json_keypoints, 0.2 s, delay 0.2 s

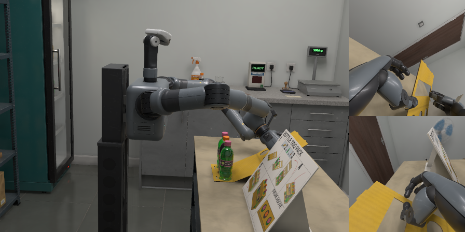R 666 -193 131, 71 2 -70, 3 -100 -1, 3, tips 17 31 108, 25 57 110, 6 45 64, -14 43 56. L 670 28 129, -15 -99 3, -97 16 17, 56, tips 16 -10 123, 27 -83 125, 6 -83 125, -13 -40 66. Base. Camera 251 -1788 663, -4 97 -24, 100 6 4
{"right": {"points": [580.9, -195.8, 215.4, 665.9, -181.3, 131.1, 666.5, -204.4, 130.9], "thumb": [17.5, 31.3, 107.7], "index": [24.8, 56.7, 109.5], "middle": [5.6, 45.1, 63.6], "ring": [-13.5, 42.6, 56.4]}, "left": {"points": [688.5, 146.2, 125.2, 633.1, 33.7, 136.1, 707.2, 21.7, 122.7], "thumb": [16.3, -10.3, 123.5], "index": [26.8, -83.0, 124.8], "middle": [5.6, -83.1, 124.7], "ring": [-13.1, -40.0, 66.4]}, "base": [0.0, 0.0, 0.000]}

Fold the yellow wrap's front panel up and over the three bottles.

{"right": {"points": [580.4, -195.9, 215.4, 665.4, -182.8, 131.1, 666.0, -202.9, 131.0], "thumb": [17.8, 37.2, 104.8], "index": [23.8, 50.0, 105.7], "middle": [5.6, 45.1, 63.5], "ring": [-13.4, 42.6, 56.3]}, "left": {"points": [684.6, 118.1, 131.1, 629.0, 5.6, 141.9, 703.6, -6.4, 128.6], "thumb": [16.4, -9.9, 124.2], "index": [27.4, -83.2, 124.8], "middle": [5.6, -83.3, 124.7], "ring": [-13.2, -40.0, 66.5]}}
